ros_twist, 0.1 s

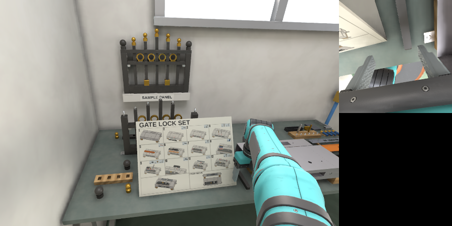R 243 -217 65, 0 0 -100, -35 -94 0, 76. Base. Camera -70 323 615, 78 -44 -44, -47 -88 3

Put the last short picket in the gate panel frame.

twist: {linear: {x: 0.000, y: 0.000, z: 0.000}, angular: {x: 0.00, y: 0.00, z: 0.00}}
gripper: {position: 0.076}
cmd_vel: {linear: {x: 0.000, y: 0.000}, angular: {z: 0.00}}
